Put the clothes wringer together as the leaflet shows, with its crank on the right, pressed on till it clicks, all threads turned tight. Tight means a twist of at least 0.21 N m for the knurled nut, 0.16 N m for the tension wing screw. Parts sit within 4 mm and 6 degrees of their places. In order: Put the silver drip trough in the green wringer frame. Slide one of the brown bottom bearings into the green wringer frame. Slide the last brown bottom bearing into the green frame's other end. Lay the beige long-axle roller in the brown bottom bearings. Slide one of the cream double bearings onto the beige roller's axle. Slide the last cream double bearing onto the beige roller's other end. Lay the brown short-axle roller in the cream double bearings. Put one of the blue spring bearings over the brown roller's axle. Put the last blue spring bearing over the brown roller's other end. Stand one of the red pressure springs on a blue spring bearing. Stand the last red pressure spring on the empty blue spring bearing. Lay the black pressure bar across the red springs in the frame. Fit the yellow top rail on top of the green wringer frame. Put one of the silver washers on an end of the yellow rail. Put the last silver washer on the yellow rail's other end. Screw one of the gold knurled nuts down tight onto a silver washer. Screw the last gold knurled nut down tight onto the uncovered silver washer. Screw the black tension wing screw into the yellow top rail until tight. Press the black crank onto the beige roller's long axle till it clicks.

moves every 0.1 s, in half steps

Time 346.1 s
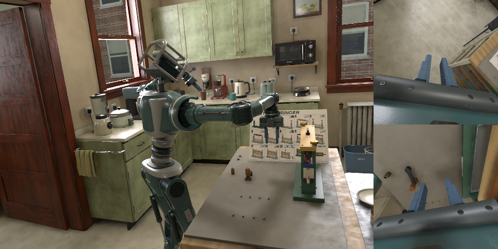C513 R593617608494599485593500464038e549565557 L518568807561577519529500404020e417558784

B499499500
B492495500
B480488500
B470482501
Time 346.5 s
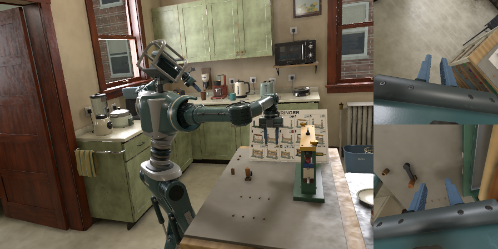C513 R591617603494599485593500464038e547565553 L515569802561577519529500404020e415558780

B469481501
B478487500
B491495500
hold
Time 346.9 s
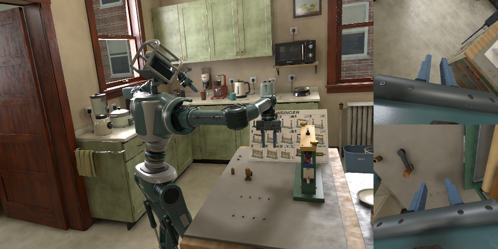C513 R586617593495599486593500464038e542565543 L510568792562576519529500404020e409558770

hold
hold
hold
hold
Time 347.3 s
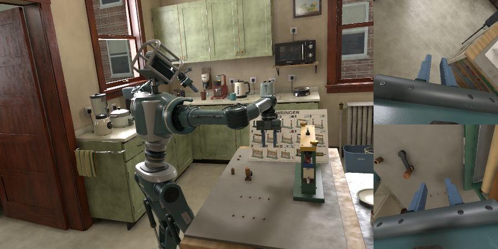C513 R586617594494599485593500464038e543565544 L510568793561577519529500404020e409558770

hold
R474508525
R445522549498500501500
R432550562491500502500
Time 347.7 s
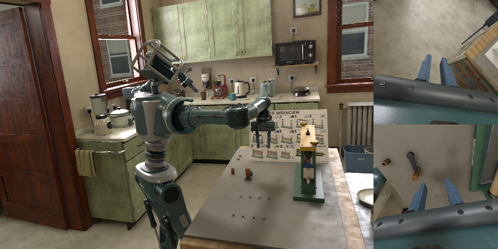C513 R579621601494598484593500464038e543565545 L510568793561577519529500404020e409558770

R429576563489500504500
R437590557490500506500
R448590545493500504500e537506550
R467570527495500503500
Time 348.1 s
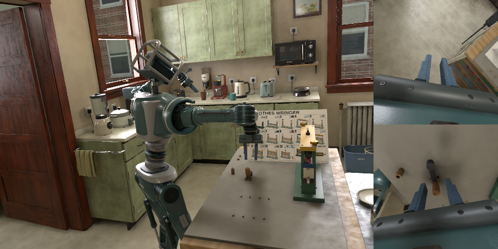C513 R567638612491597477593500464038e552566554 L511568794561577519529500404020e410558770

R484544515
R494520507
hold
R500500500
hold
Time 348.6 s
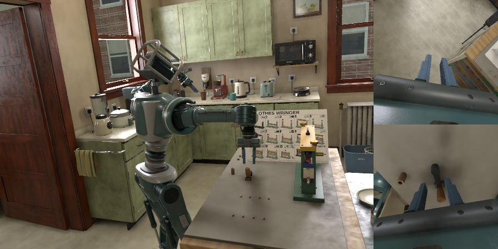C513 R565644614491597476593500464038e554567557 L510568794561577519529500404020e410558770

R500502500
R502518499
R502536499
R502546499
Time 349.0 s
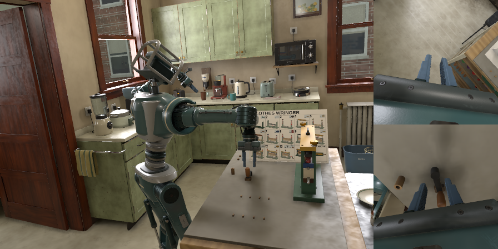C513 R565649614491597476593500464038e554568558 L510568794561577519529500404020e410558770

R502548500
R502540500
R502530500
R500522500
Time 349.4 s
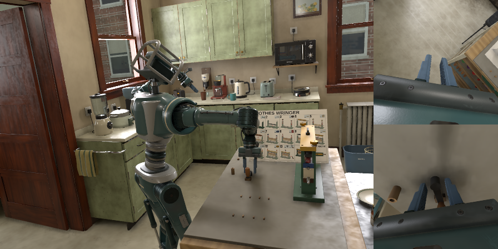C513 R565657614491597476593500464038e556571560 L510568794561577519529500404020e410558770

R500514500
R500506500
hold
hold
R500500500500500500461
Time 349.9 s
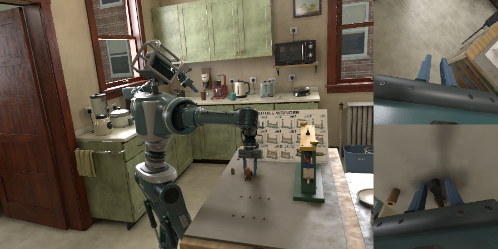C513 R565659614491597476593500464038e556572561 L510568794561577519529500404020e410558770

hold
hold
hold
hold
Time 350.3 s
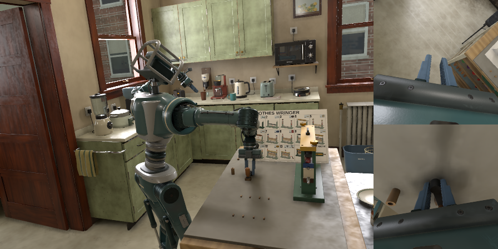C513 R565659614491597476593500464021e556572561 L510568794561577519529500404020e410558770

hold
R500498500
R500486500
R500468500
R506442499
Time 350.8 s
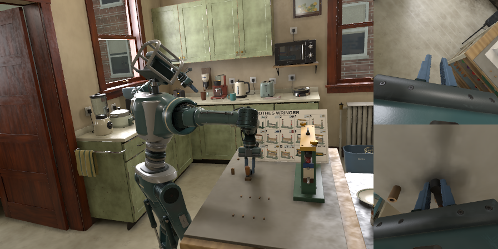C513 R565655614491597476593500464021e555571560 L511568794561577519529500404020e410558770

R517418498502500499500
R532406495512500495500e475472465
R548404495523500491500e464476450
R561414496534500487500
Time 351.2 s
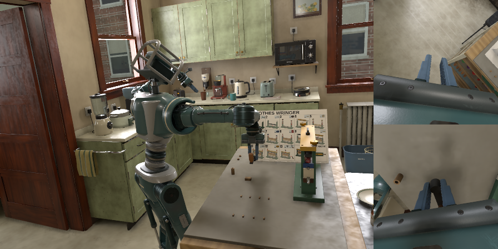C513 R572636613495599485593500464021e550566552 L511568794561577519529500404020e409558770

R570428498543500483500
R577434498545500482500
R577432498547500482500
R575430497547500482500
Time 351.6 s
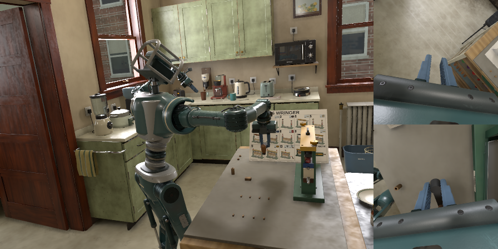C513 R588620612507598520593500464021e540567541 L510568794561577519529500404020e409558770

R575428497546500480500
R572430499545500482500
R568434498543500483500
R552450498532500487500
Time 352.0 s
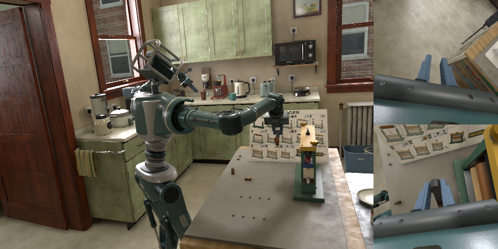C513 R604605612519584551593500464021e535569537 L510568794561577519529500404020e409558770

R531468497520500492500
R515486499509500496500
hold
hold
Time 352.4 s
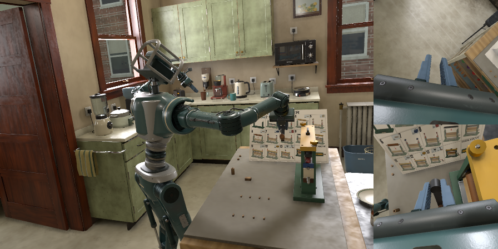C513 R609601611523578559593500464021e535569537 L511568794561577519529500404020e409558770

R498500500
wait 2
B499499500
B495496500
B488491500
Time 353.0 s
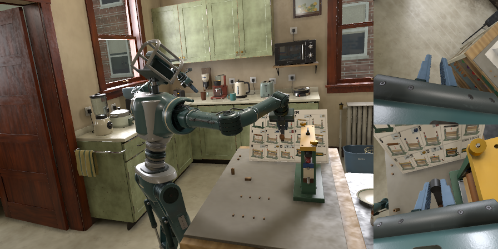C513 R609601611523578559593500464021e534569536 L510569793561577519529500404020e409558769

B481485500
B475481500
B470477500
B465473500
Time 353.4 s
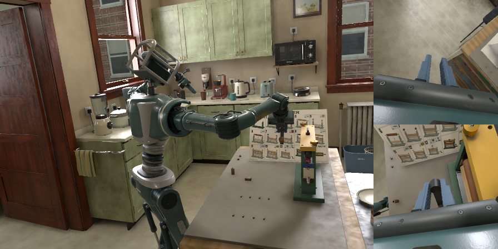C513 R605601600523578559593500464021e530569523 L506568783561577519529500404020e404558757

B461470501
B458468501
B456465500
B454464500
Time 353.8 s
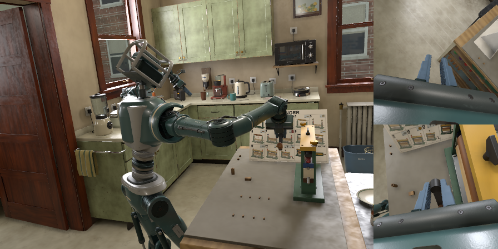C513 R596601577523578559593500464021e522569502 L497568759561577519529500404020e396558735

B453463500
B453464501
B453464501
B455465500
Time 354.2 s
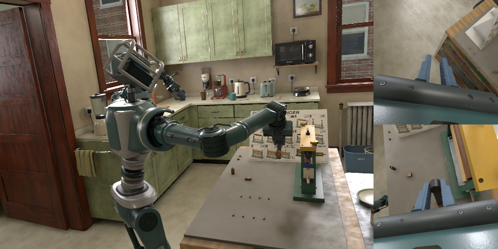C513 R586601552522578559594500465021e513569477 L488568734561577519530500405020e387558711

B458467500
B461470500
B465473500
B470477500
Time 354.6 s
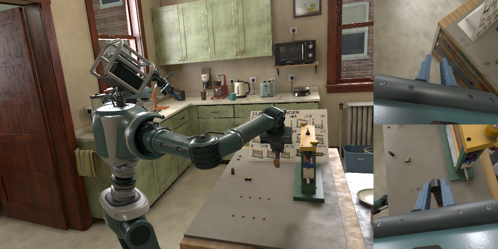C513 R579601531522578559593500465021e505569457 L480568713561577519530500405020e379558690

B475481501
B480485500
B487490500
B494495500
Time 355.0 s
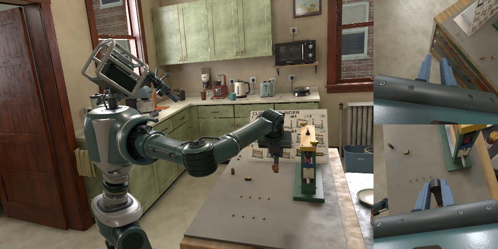C513 R575601521523578559594500465021e501569446 L476568703561576519530500405020e375558679

hold
hold
hold
hold
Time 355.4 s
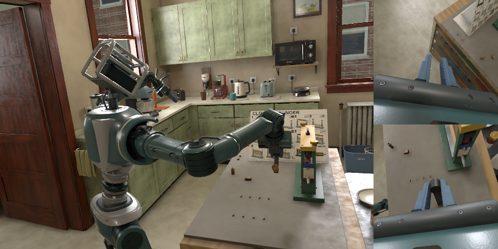C513 R575601521522578559594500465021e501569446 L476569703561577519530500405020e375558679

hold
hold
hold
R532508495505500497500
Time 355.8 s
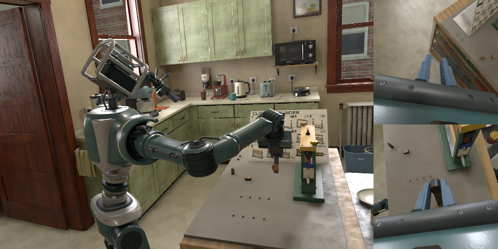C513 R575601521523577559594500465021e501569446 L476568703561577519530500405020e375558679

R562520490514500495500
R569542494529500490500
R564560497543500485500
R559568495545500482500
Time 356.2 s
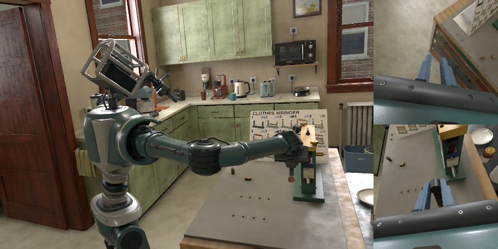C513 R588609520526563573594501465021e505570449 L476568703561577519530500405020e375558679

R551568494543502483500
R547570495541502485500
R543576494534502486500
R538582495528502488500
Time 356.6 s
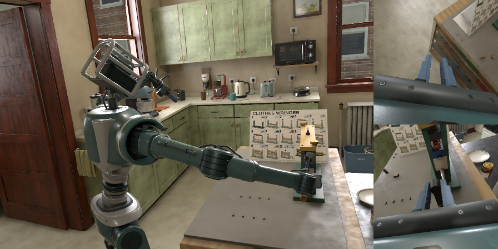C513 R600628518533533589594500465021e512577457 L476568703561577519530500405020e375558679

R528570496518502492500
R517546498509502496500
R507522497
hold
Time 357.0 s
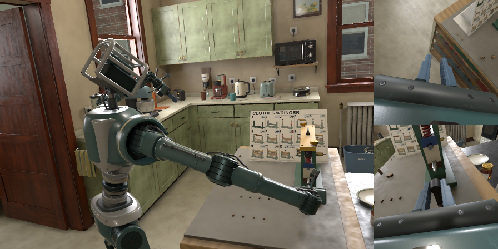C513 R603637518535526590593500464021e517587465 L476568703561577519530500405020e375558679

R500500500
hold
hold
R504500509
R508498520
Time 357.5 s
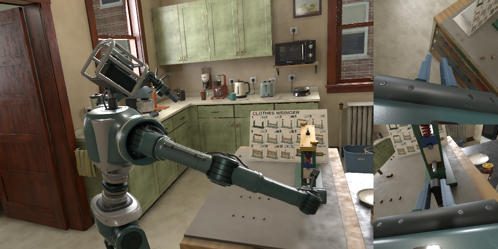C513 R603637518534526590593500464021e518587466 L476568703561577519530500405020e375558679

R513498530500500498500
R516498535
R514500534
R510498525
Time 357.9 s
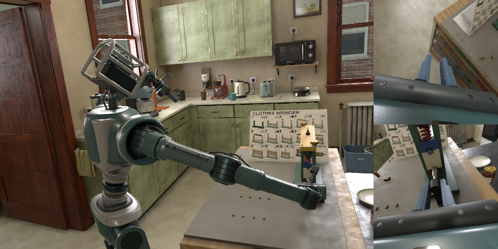C513 R606637526535526590593499464021e520588470 L476568703561577519530500405020e375558679

R508498516
R505500514
R503500513
R504500517
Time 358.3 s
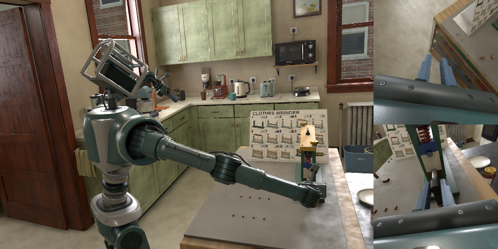C513 R607636527535526590593499464021e521589472 L476568702561577519530500405020e375558679

R506500520
hold
R505502522
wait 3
R505502522
R504500519
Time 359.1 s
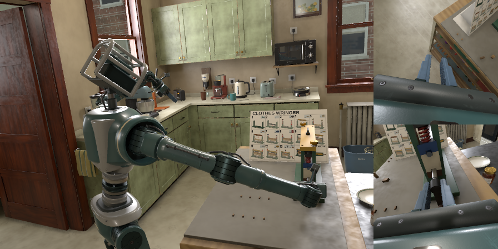C513 R607636527535526590593499464021e521589473 L476568702561576519530500405020e375558679

R502500517
R501500515
R499500514
hold
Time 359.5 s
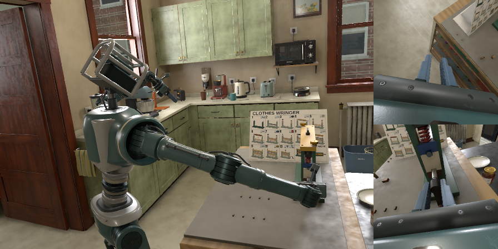C513 R607636527535526590593499464021e521588472 L476568702561577519530500405020e375558679

R499500512500498498500
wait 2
R497500512502498500500
R497498512
R499498512
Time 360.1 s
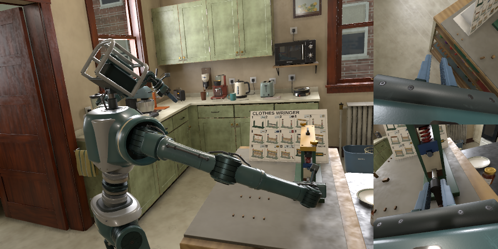C513 R607636528535526590593499464021e521589472 L476568702561577519530500405020e375558679

R502498511
R504498509
hold
R504500509
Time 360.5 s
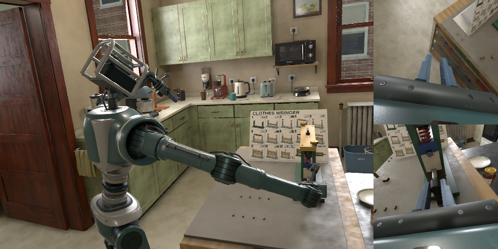C513 R607636527534526590594499465021e521589472 L476568702561577519530500405020e375558679

hold
R502502511
hold
R502504509
